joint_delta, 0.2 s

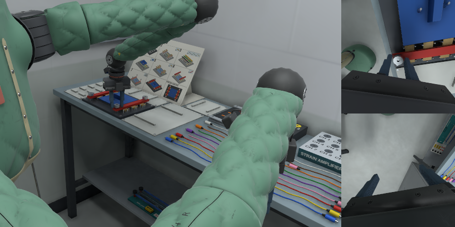R joints 82 30 -79 107 -95 98 -104, 721 -6 1073, 0 0 -100, 0 100 0, 110. L joints 103 34 114 119 -84 -58 151, 145 805 874, 1 0 -100, 83 56 0, 33. Torso joints 724. Base. Camera 636 -672 1500, -15 91 -39, 98 19 5

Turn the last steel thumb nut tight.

L502500500500498503557500 B500500500
